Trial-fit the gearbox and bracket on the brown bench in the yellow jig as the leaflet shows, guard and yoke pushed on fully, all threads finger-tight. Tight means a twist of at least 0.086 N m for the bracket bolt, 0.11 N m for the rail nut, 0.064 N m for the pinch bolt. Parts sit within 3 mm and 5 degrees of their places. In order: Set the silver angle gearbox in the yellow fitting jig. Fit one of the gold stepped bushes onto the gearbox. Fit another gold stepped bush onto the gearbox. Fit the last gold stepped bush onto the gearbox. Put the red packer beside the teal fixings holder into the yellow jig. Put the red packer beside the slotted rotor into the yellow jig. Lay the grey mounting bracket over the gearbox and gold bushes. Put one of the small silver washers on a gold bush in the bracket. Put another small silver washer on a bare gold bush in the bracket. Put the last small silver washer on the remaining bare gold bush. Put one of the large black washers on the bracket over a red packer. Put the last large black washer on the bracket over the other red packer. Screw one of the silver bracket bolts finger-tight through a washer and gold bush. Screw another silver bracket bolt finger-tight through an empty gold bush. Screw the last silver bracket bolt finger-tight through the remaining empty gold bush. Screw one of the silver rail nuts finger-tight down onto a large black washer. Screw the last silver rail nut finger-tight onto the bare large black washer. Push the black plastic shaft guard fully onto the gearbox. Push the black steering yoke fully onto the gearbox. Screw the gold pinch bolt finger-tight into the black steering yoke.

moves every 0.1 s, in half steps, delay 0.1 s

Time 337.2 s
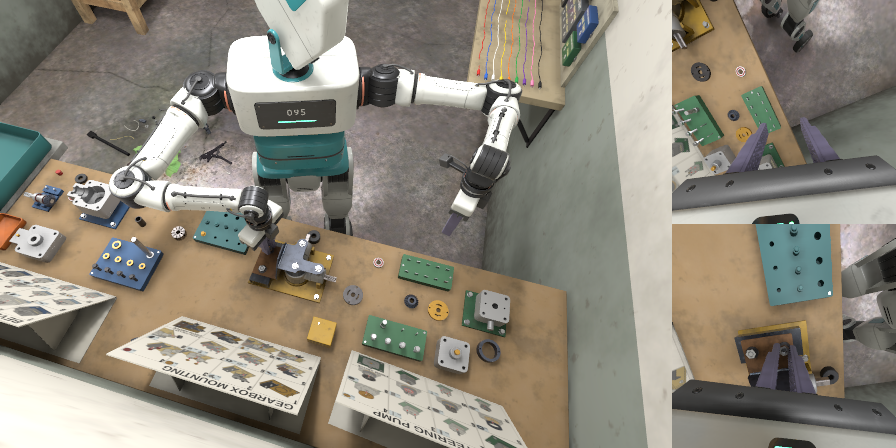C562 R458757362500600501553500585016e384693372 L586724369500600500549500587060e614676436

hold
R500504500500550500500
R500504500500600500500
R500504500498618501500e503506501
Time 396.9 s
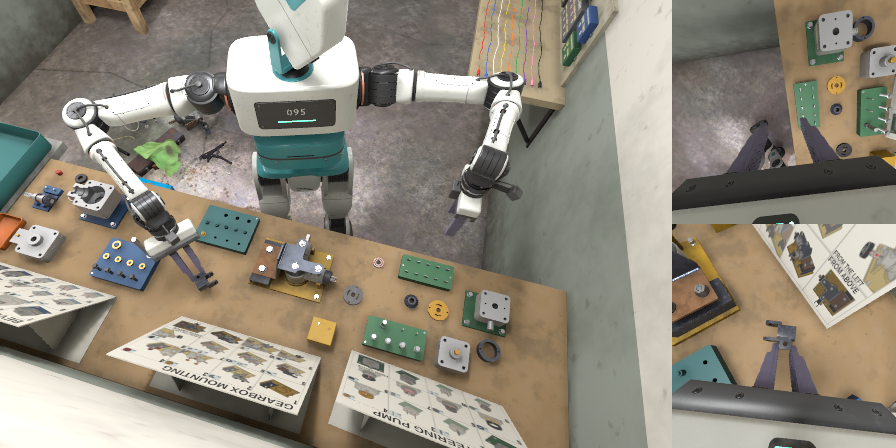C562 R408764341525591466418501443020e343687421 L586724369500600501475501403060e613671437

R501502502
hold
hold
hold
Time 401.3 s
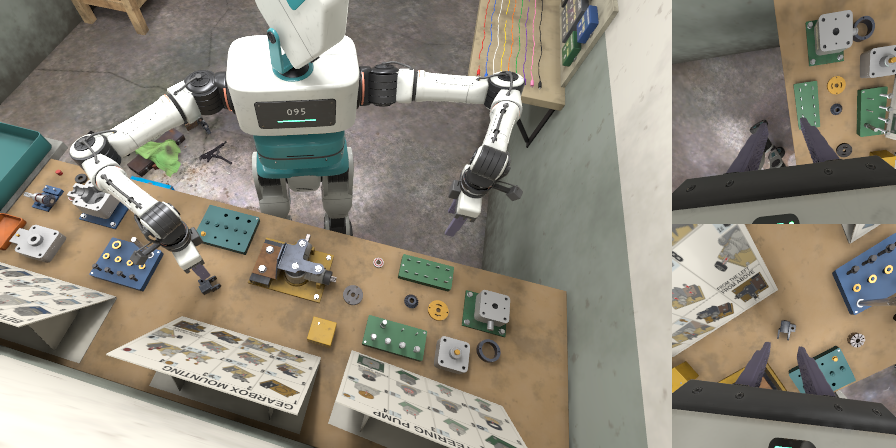C562 R417741339500600500442500581050e361684388 L586724369500600501475501403060e613671437

R500560500
R500560500500500500500
R500558500
R500546500
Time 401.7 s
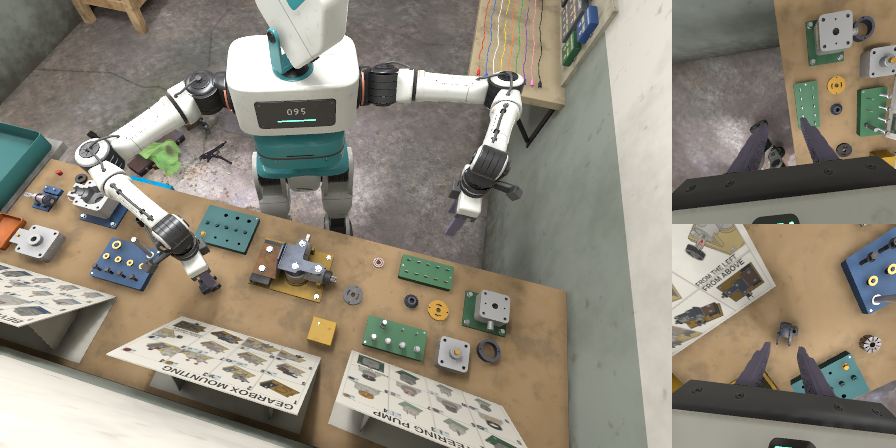C562 R417754339500600500443500582050e361689389 L586724369500600501475501403060e613671438

R500532500
R500518500
R502510499
hold
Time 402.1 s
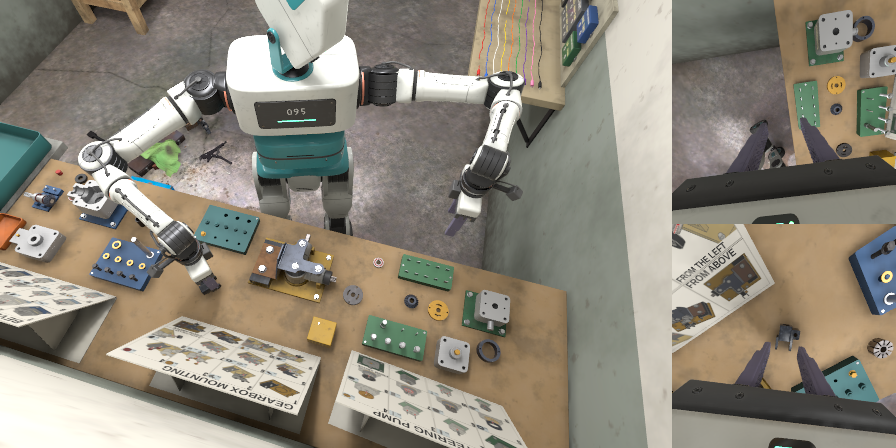C562 R417760339500600500443500582050e361692389 L586724369500600501475501403060e613671438

hold
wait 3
R498508501
R499518503500498500500
R501530502e502504499
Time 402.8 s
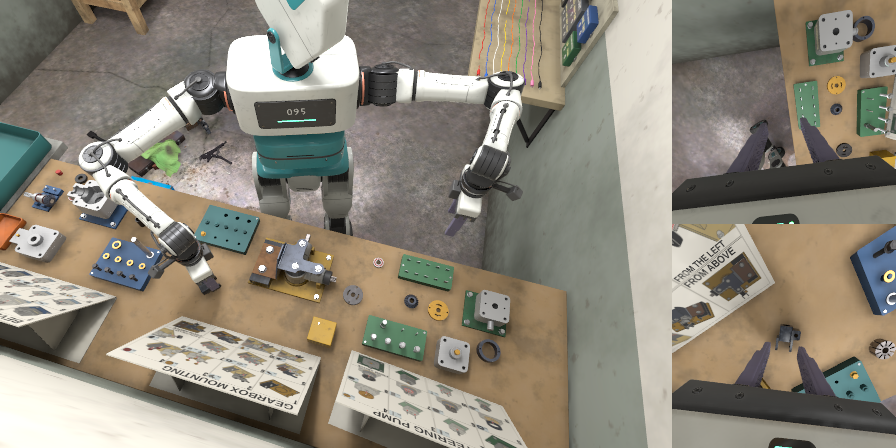C562 R417762339500600500442500582050e361692389 L586724369500600501475501403060e613671438

R503538501500498500500e503506498
R500538500
R500534500
R499526498
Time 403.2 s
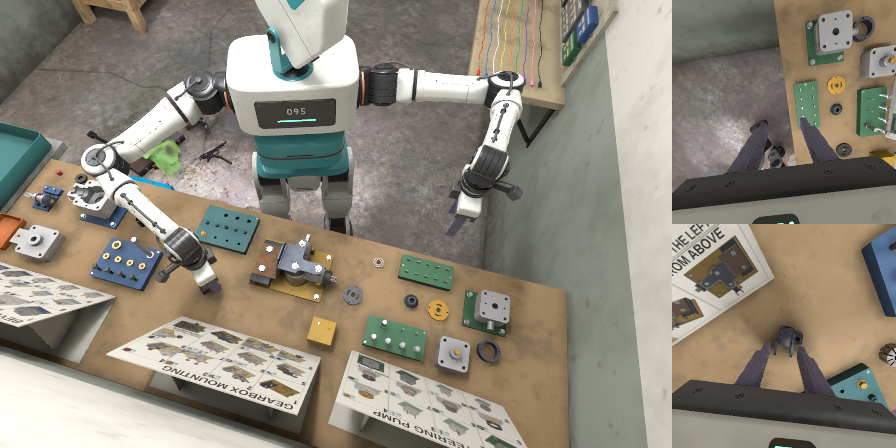C562 R417770339500600500441500581050e362694389 L586724369500600501475501403060e613671437

R500520500
R500512500
R500504500
hold
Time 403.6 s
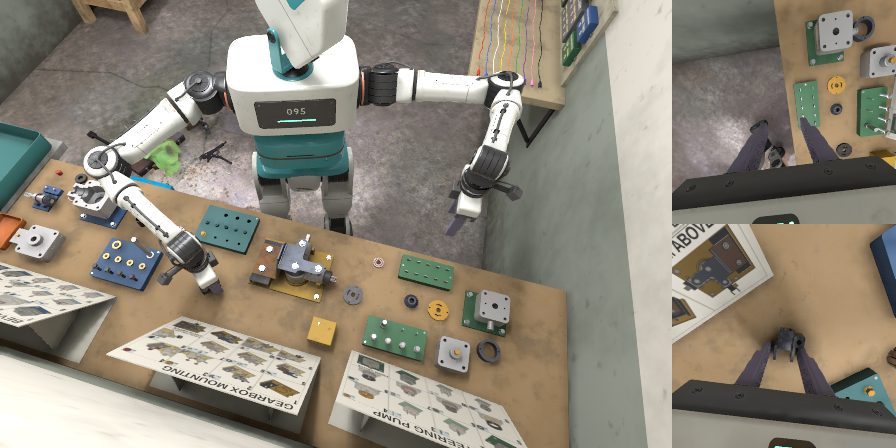C562 R417773339500600500441500581050e362696389 L586724369500600501475501403060e613671437

R500500500500500500460
R500500500500500500460
R500500500500500500460
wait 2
R500500500500500500464
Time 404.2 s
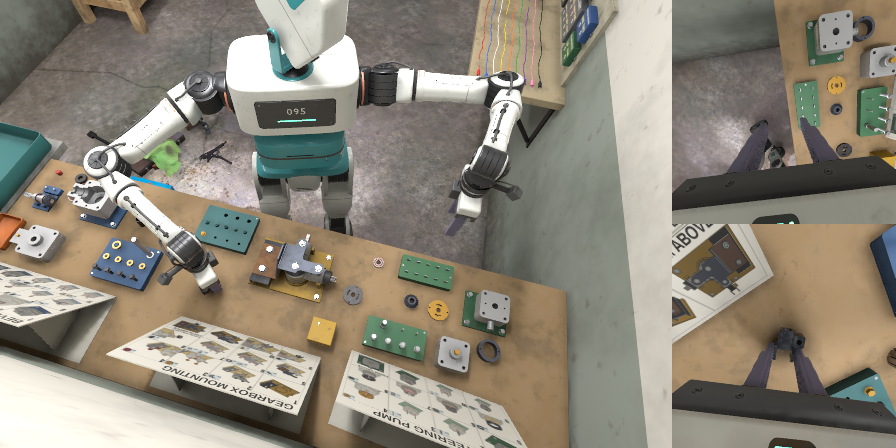C562 R417773339500600500441500581034e362696389 L586724369500600501475501403060e613671437

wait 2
R500486500
R500470500
R500442500
R500416500
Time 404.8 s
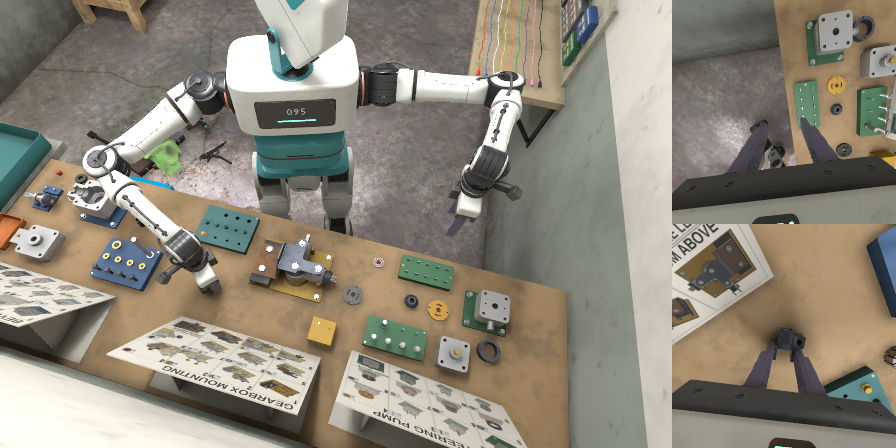C562 R417770339500600500441500581035e362695389 L586724369500600501475501403060e613671437

R500398500
R500392500e500456493
R501392502
R505396504
